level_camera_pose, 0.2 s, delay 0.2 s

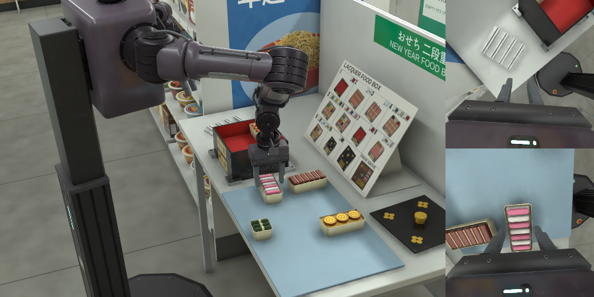R 81 922 1405, 0 100 0, -98 0 -19, 63. L -163 803 1834, 29 95 -15, -45 0 -89, 31. Base. Camera 980, -3 50 87, 100 6 0
R520730601500600500402500481063 L459701708529595485455500411031 B500500500

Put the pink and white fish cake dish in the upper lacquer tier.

R520732601
